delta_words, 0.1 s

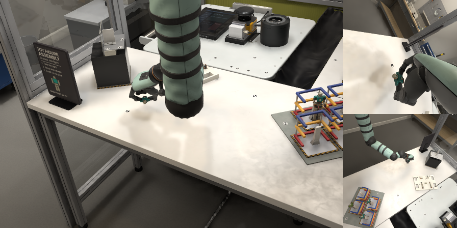R -164 801 1192, 0 94 34, -97 -7 21, 7, tips 15 30 108, 22 60 109, 5 45 63, -12 41 56, -28 40 51. Base. Camera 847, -5 59 81, 100 8 0

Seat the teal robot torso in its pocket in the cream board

R right 20 up 1 away 33 cw 8 close 7t501506498i500494497m500500500r500502499l500500500 B500500500
